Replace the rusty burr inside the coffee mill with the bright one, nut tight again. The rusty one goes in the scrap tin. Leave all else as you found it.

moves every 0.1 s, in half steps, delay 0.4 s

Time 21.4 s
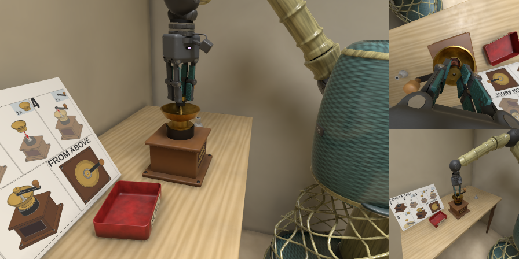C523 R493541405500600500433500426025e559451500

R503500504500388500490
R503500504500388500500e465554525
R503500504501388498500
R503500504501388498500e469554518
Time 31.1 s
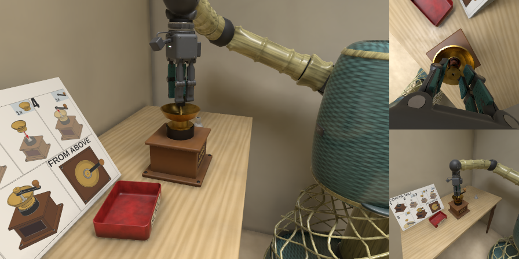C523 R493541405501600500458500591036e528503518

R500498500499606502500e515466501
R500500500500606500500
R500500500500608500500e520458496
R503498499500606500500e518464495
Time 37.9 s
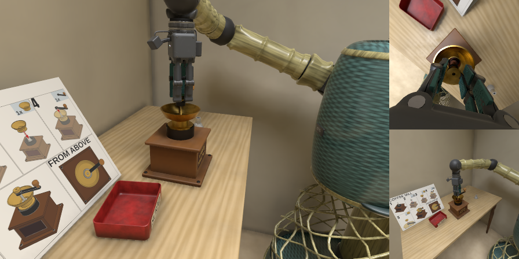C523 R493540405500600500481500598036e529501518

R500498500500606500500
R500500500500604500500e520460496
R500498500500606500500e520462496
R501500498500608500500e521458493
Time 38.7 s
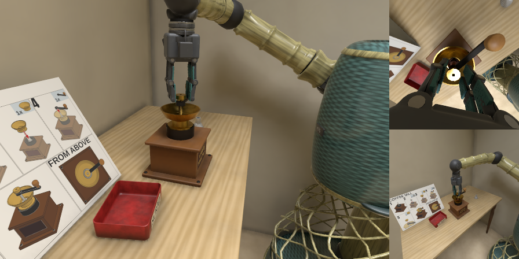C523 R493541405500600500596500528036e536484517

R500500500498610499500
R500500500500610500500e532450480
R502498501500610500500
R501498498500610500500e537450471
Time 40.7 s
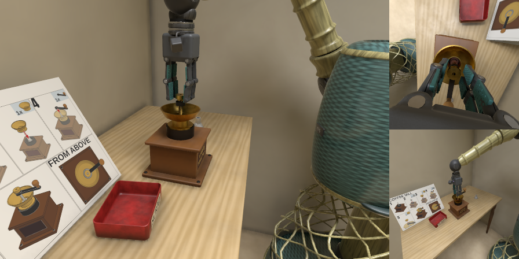C523 R493541405500600500407500537036e573439484

hold
hold
hold
R500500500500498500481
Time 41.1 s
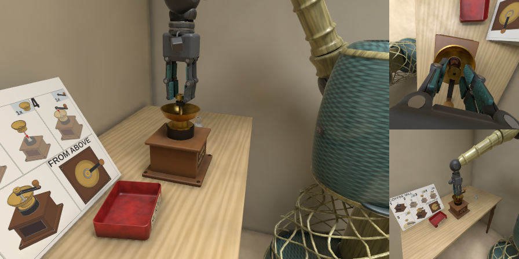C523 R493540405500600500407500537036e573439484

R500502500500486500500
R500502500500466500500e481512524
R503502499500434500500e465526543
R503502499500404500500e454536557
R503502499500392500500e450544560
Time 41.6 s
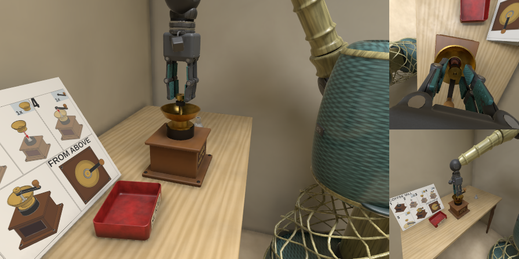C523 R493540405500600500407500536034e573439484

R504502500500388500500e448548559
R504502500500386500500
R504502500500386500500e451552549
R504502500500388500500
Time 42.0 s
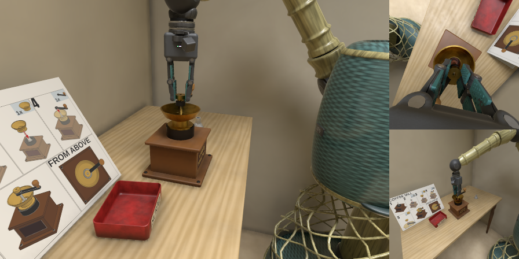C523 R493540405500600500400500491025e567443492

R504502500499390497500e455556542
R504502500501388498500e454560540
R504502500501386498500
R504502502501388498500e462556528
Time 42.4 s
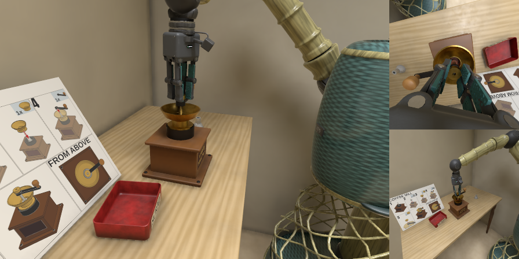C523 R493540405499600501440500420025e557453503

R504502502501388498500
R504502502501388498500e465554521
R504502502501388498500e466554519
R504502502501388498500e470554516
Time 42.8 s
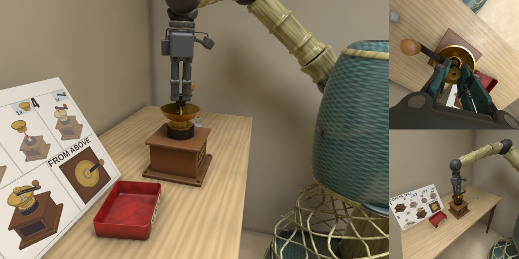C523 R493540405499600500518500402025e548464510

R504502502500388500490e471550513
R504502502500390500500e474548512
R504502502502390501500e476546508
R502502501503394499500
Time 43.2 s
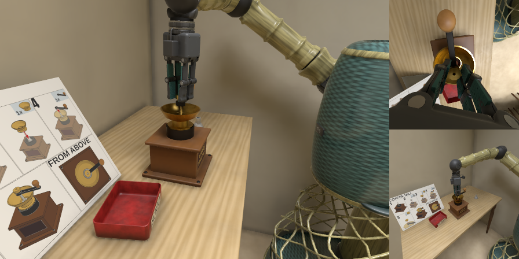C523 R493540405499600500585500447025e541476515

R502502501503394499500e479542503
R502502501500394500500
R502500501500394500500e482542505
R502498501500394500500e482542500
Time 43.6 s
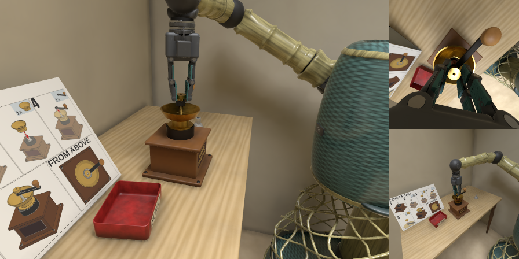C523 R493540405499600499596501526025e536486518

R502498501502394501500e483538498
R502498501502394501500
R503498499500394500500e486532497
R503498499501420498500
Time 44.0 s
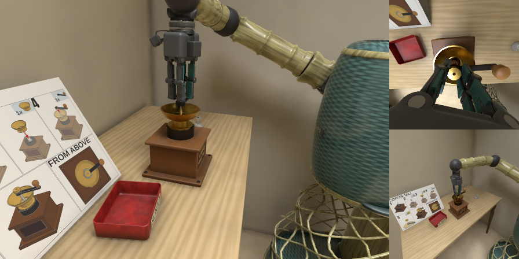C523 R493540405500600500557501582025e531494518

R502498501501460498500
R503498499
hold
hold
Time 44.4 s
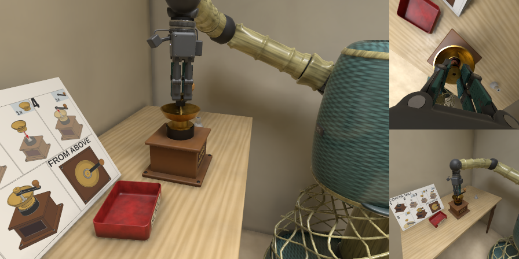C523 R493540405499600500472500596025e528501518

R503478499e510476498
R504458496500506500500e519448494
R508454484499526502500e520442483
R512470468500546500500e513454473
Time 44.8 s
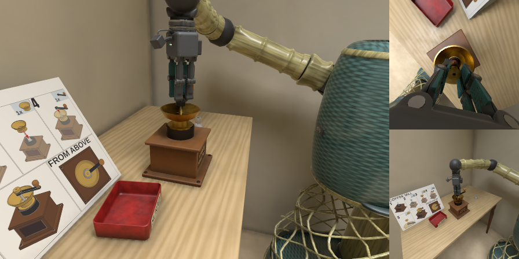C523 R493540405500600500456500590025e528503518

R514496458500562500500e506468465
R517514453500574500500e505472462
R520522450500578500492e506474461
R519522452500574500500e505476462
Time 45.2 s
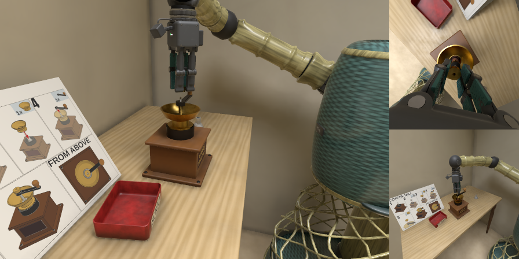C523 R494533403500600500463500593026e531494516

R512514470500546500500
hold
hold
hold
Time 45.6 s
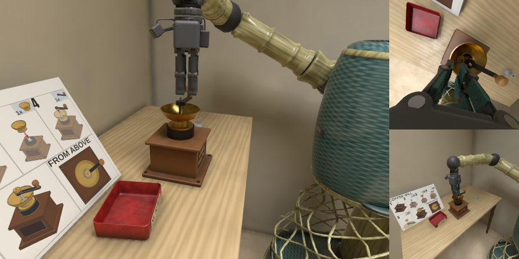C523 R498535394500600500514500599016e532488508

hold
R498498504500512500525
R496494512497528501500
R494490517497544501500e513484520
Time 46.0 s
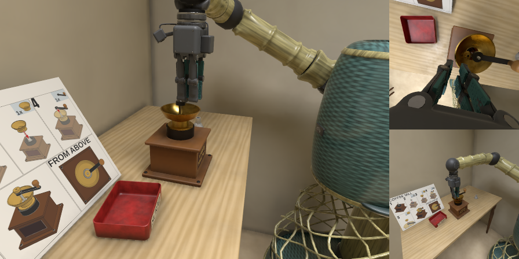C523 R499536390500600501534499594017e532486505

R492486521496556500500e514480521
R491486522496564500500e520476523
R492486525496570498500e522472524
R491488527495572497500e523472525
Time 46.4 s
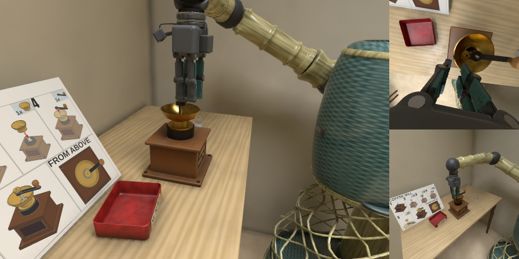C523 R499536391500600500543500590034e533484506

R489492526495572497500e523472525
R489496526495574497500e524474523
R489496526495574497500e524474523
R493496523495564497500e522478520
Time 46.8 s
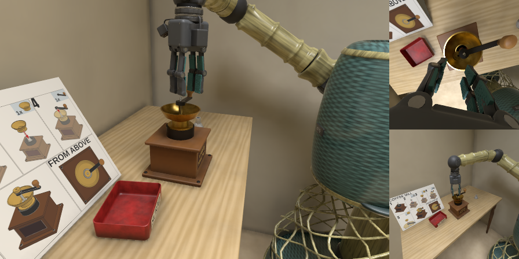C523 R497533396499600497579502561042e537479511

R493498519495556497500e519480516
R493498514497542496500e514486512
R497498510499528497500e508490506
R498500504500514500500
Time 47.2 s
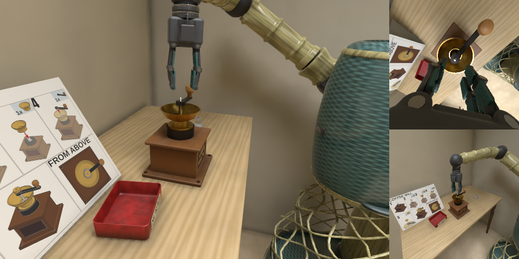C523 R494532402498600493599502510042e543474516

R500500500500504500500
hold
R500500500
hold
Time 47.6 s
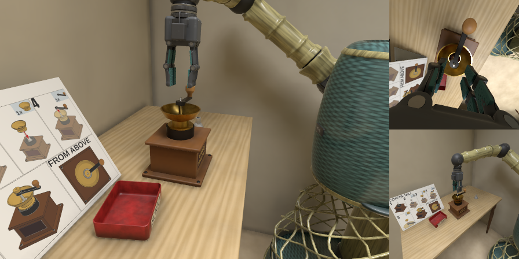C523 R493532405498600491598500479042e546470519

hold
R500500500
hold
R500500500
hold
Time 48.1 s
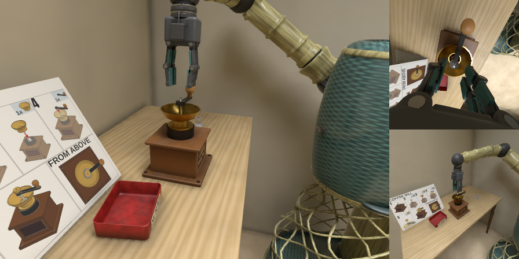C523 R493532405498600491597500475042e546470519

hold
Re512484495
Re530458484
Re543440472
Re548434466
Re550436462
Re549440460
Re549444455
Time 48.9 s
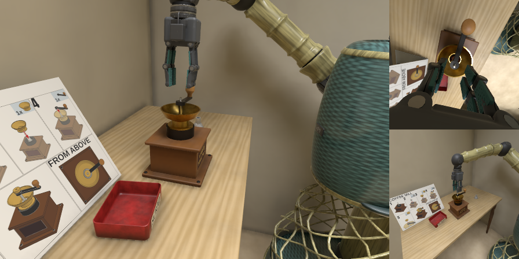C523 R493532405498600491597500475042e549466517

Re549446451
Re550450449
Re549454446
R501500498e548460443
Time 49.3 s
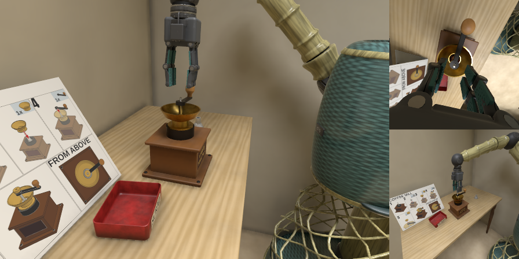C523 R493532405498600491597500475042e559452509

Re547462441
Re548466439
Re546470438
Re545474435
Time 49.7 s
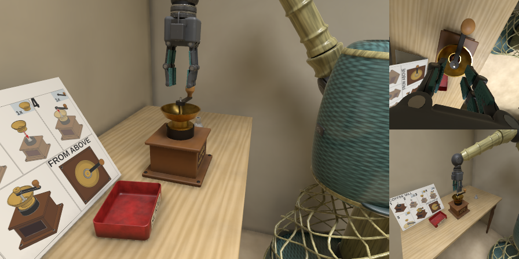C523 R493532405498600491597500475042e570442498

Re544478435
Re539484439
hold
hold
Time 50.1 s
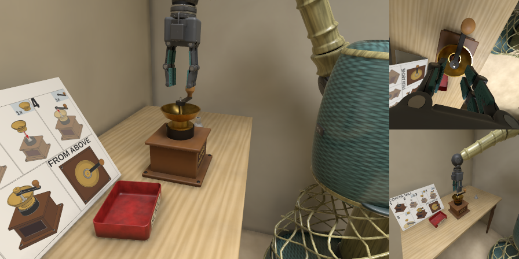C523 R493532405498600491597500475042e580434485

hold
R500500500
hold
R500502500
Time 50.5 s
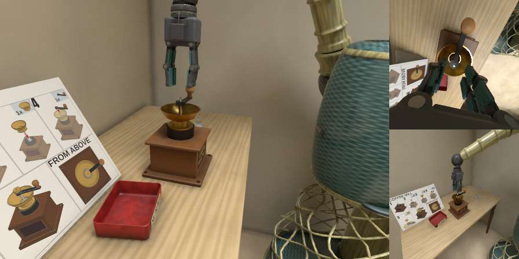C523 R493532405498600491597500475042e587431474

R498514499
R498524499e495502491
R498530499
R499530497
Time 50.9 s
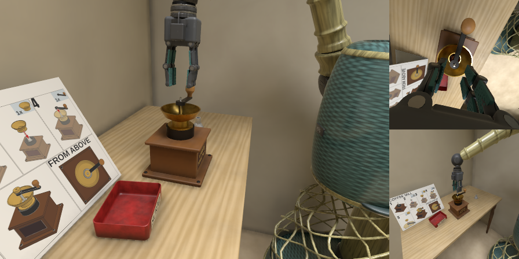C523 R493532405498600491597500475042e587431474

R498532499
R498532499
R500528500
R502520501
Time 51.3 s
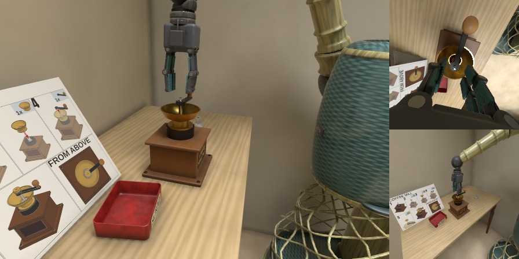C523 R493536405498600491597500475042e585432473

R500510500
hold
hold
hold
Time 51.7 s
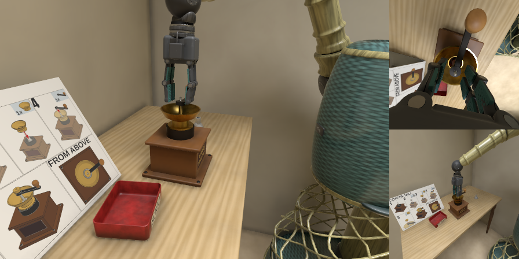C523 R492543405498600491597500475042e583433472

R502500501499500502470
hold
R500498500500500500500
hold
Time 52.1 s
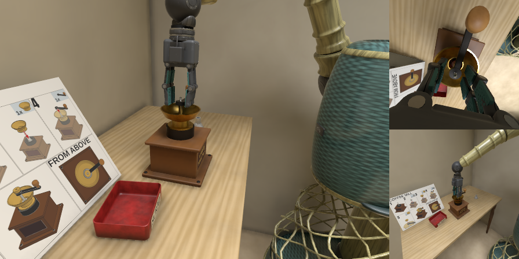C523 R492544405498600491597500475042e582434471

hold
hold
hold
hold
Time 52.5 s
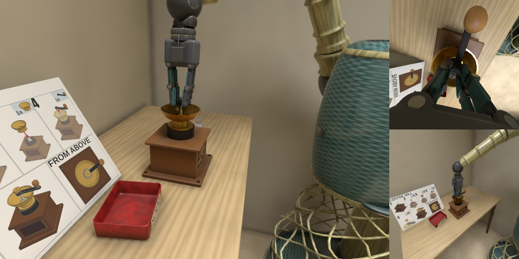C523 R493544405498600491597500475020e583433472

R496480500
R497458501
R501440503
R509438509
R527454522503500499500
R548480539
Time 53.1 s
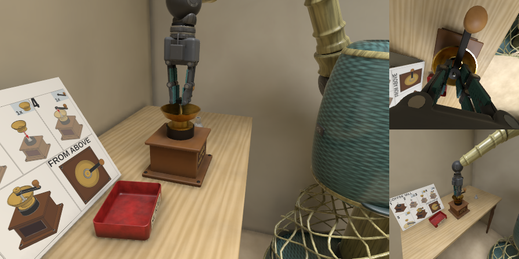C523 R493542405498600491597499475020e583433472

R560518554505500498500
R567550562505500498500
R567568558505500498500
R566574557507500499500
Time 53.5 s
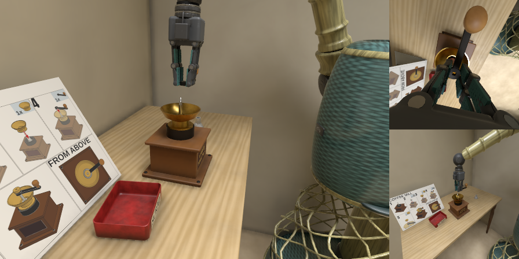C523 R495531408498600492597500475020e589430475

R562578555507500499500
R559582552505500498500
R551588545504500497500e499502493
R547594541504500497500e487506482
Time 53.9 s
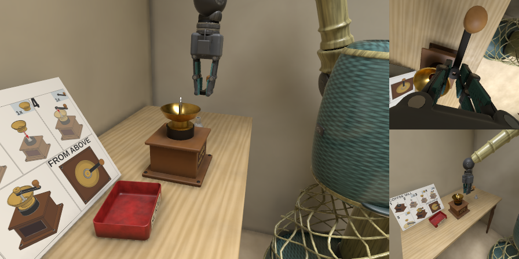C523 R511542421498600495597500475020e598425482

R538600532505500498500e469512476
R528602525e455520469
R517598515
R510586507
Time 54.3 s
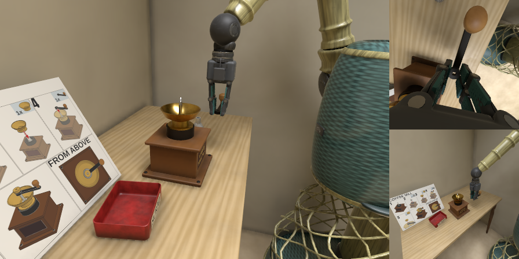C523 R523561432499600498597500475020e600424483

R504564502
R502544501
R500520500
R500504500
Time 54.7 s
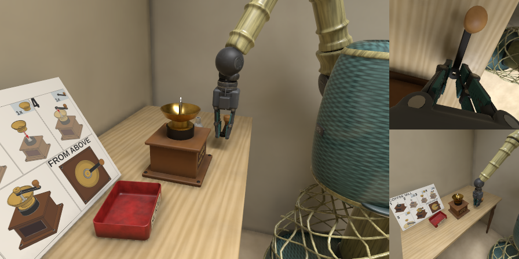C523 R528583437500600500597500475020e591429477

hold
hold
R500500500
R500504500
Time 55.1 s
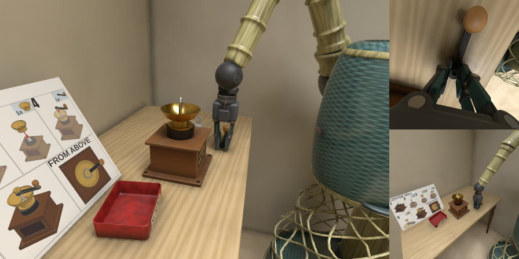C523 R529591437500600500597500475020e584433473

R500506500
R500508500
R500508500
R500508500
R500510500
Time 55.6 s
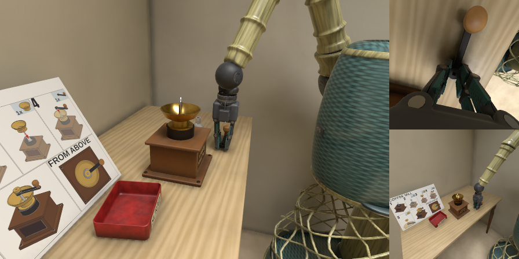C523 R529592437500600500597500475020e584433473

R500500500
hold
hold
hold
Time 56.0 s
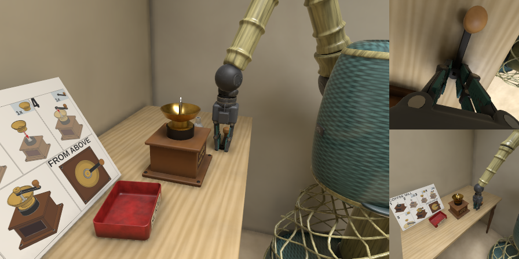C523 R529593437500600500597500475020e582434472

hold
hold
R500500500500500500517
hold
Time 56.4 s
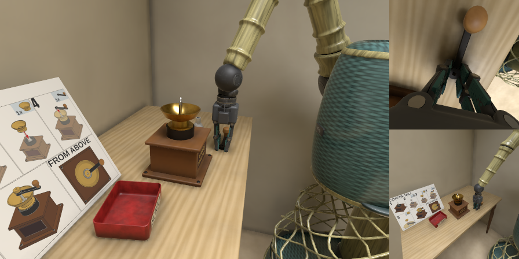C523 R529593437500600500597500475020e582434472

hold
hold
hold
hold
R500496500
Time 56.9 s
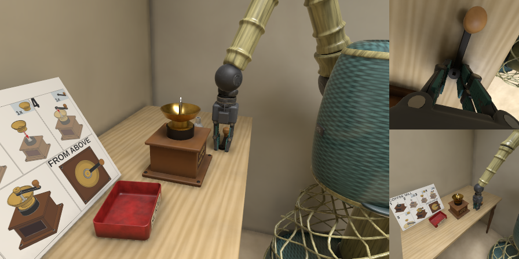C523 R529593437500600500597500475034e582434472

R501478498
R501454498502500501500
R497428496504498502500
R492408489504496500500
R485398481507494499500
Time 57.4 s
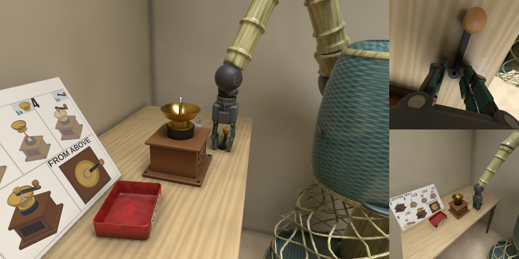C523 R529592437500600500597500475038e583433472

R476394477511492501500
R471394468515490501500
R468398462520488501500e522492486
R458404455523486503500e490504502
